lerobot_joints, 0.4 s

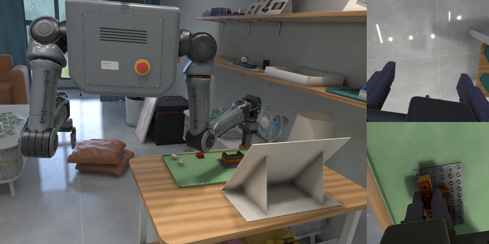R joints -2 2 49 110 9 -110 19, 270 -554 88, 0 -1 -100, -97 -24 0, 15. L joints -30 0 6 132 16 -102 -21, 249 303 65, 0 0 -100, 0 -100 0, 94. Torso joints 457. Base. Camera -943 -84 591, 94 -12 -31, -10 -99 8
{"right_j1.pos": -2.2, "right_j2.pos": 2.2, "right_j3.pos": 49.4, "right_j4.pos": 109.9, "right_j5.pos": 8.7, "right_j6.pos": -109.9, "right_j7.pos": 18.7, "right_grip.pos": 16, "left_j1.pos": -30.4, "left_j2.pos": 0.4, "left_j3.pos": 6.1, "left_j4.pos": 131.8, "left_j5.pos": 16.2, "left_j6.pos": -102.1, "left_j7.pos": -20.9, "left_grip.pos": 100, "t1.pos": 456.6, "forward.pos": 0.0, "left.pos": 0.0, "turn_left.pos": 0.0}

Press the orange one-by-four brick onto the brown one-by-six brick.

{"right_j1.pos": -9.2, "right_j2.pos": -6.7, "right_j3.pos": 49.0, "right_j4.pos": 121.4, "right_j5.pos": 6.9, "right_j6.pos": -110.3, "right_j7.pos": 20.5, "right_grip.pos": 0, "left_j1.pos": -30.4, "left_j2.pos": 0.3, "left_j3.pos": 6.0, "left_j4.pos": 131.8, "left_j5.pos": 16.2, "left_j6.pos": -102.1, "left_j7.pos": -20.9, "left_grip.pos": 100, "t1.pos": 456.6, "forward.pos": 0.0, "left.pos": 0.0, "turn_left.pos": 0.0}
